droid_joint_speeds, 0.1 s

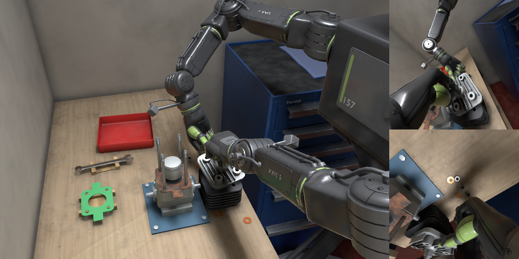R joints 93 72 -120 107 114 -66 105, 336 -258 74, -24 87 -44, -11 -47 -88, 29, tips 26 -5 124, 19 33 77, 6 44 74, -10 40 66, -22 39 59. L joints 92 14 -113 106 75 -12 15, 343 -159 129, -4 -32 -95, -4 95 -32, 0, tips 14 -46 122, 23 -45 123, 5 -47 121, -10 -43 56, -22 -42 51. Torso joints 432. Base. Camera 666 440 706, -31 -76 -57, -93 38 0

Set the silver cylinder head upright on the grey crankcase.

[0.00, 0.06, 0.00, 0.06, -0.06, 0.06, 0.11, 0.70, 0.015, -0.001, 0.000, 0.000, 0.000, 0.000, 0.000, 0.000, 0.000, 0.000, 0.000, 0.000, 0.000, 0.000, 0.000, 0.04, 0.05, -0.03, 0.05, 0.06, 0.03, -0.05, 1.00, 0.000, 0.000, 0.000, 0.000, 0.000, 0.000, 0.000, 0.000, 0.000, 0.000, 0.000, 0.000, 0.000, 0.000, 0.000, 0.000, 0.000, 0.000, 0.00]
